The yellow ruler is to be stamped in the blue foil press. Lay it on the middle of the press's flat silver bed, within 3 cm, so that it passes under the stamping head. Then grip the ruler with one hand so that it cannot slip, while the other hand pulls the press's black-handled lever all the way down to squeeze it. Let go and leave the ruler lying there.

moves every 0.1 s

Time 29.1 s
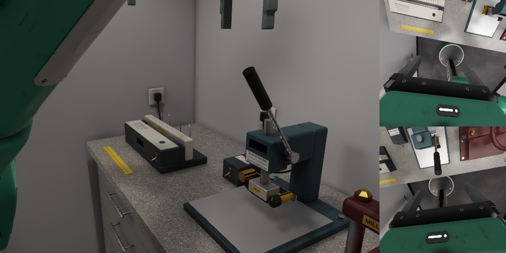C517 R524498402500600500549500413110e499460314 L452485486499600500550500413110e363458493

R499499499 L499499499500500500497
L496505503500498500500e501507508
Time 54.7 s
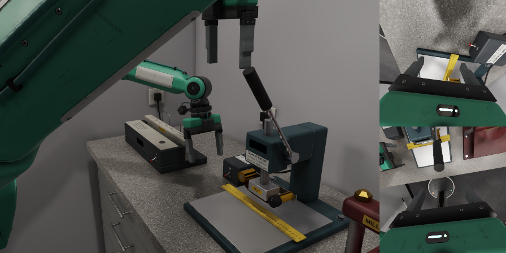C517 R515515401503600501549500413094e510472308 L509595472512597481587499550094e416524514

R487495491 L486488502e489494505
L495497501
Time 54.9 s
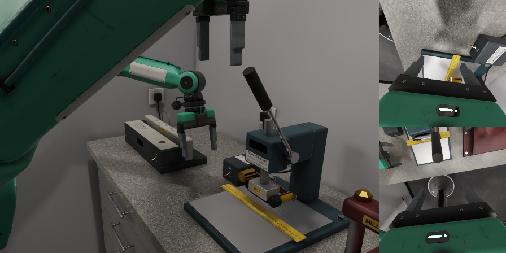C517 R512513399503600501549500413094e509471306 L506592473512597481587499550094e413522516

R499500499
hold
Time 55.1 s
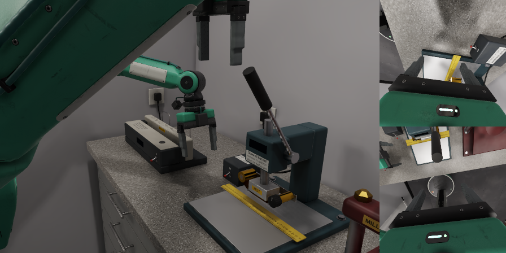C517 R512514399502600501549500413094e509471306 L506593473511597481587500550094e413522516

hold
hold
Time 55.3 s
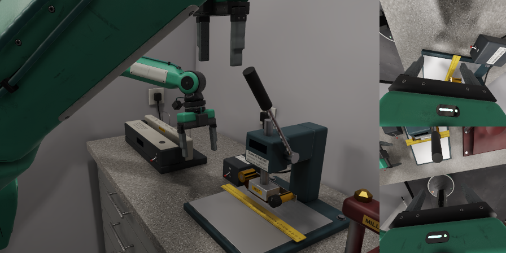C517 R512514399502600501549500413094e509471306 L506593473511597481587500550094e413522516

R498498499 L498498498
R498499499 L498498498
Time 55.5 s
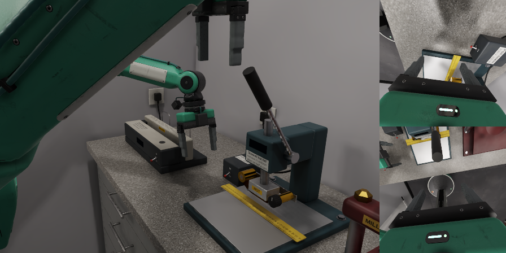C517 R512513399502600501549500413094e509471306 L506592473511597481587500550094e413522516

R498499499
hold
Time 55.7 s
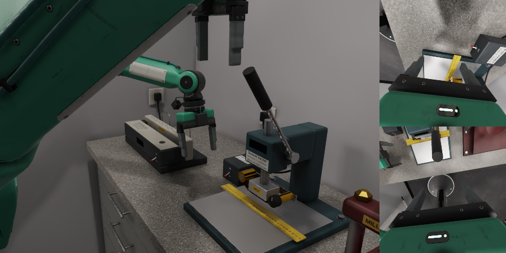C517 R512513399502600501549500413094e509471306 L506592473511597481587500549094e413522516

hold
hold
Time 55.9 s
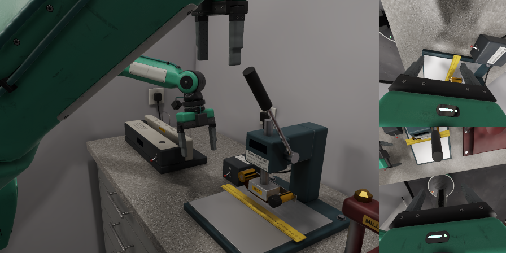C517 R512513399502600501549500413094e509471306 L506592473511597481587500549094e413522516

hold
hold
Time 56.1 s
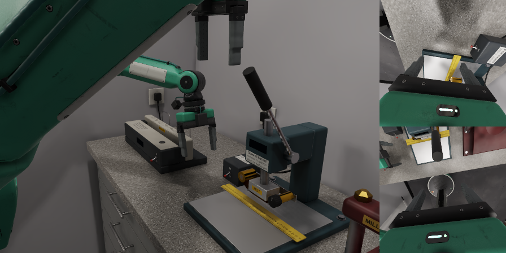C517 R512513399502600501549500413094e509471306 L506592473511597481587500549094e413522516

hold
hold
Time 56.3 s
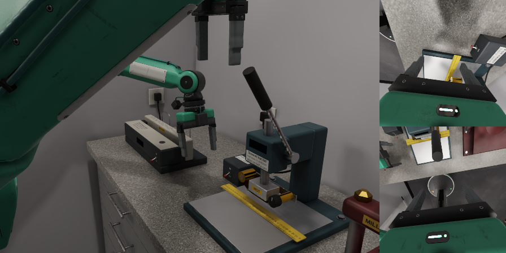C517 R512513399502600501549500413094e509471306 L506592473511597481587500549094e413522516

done
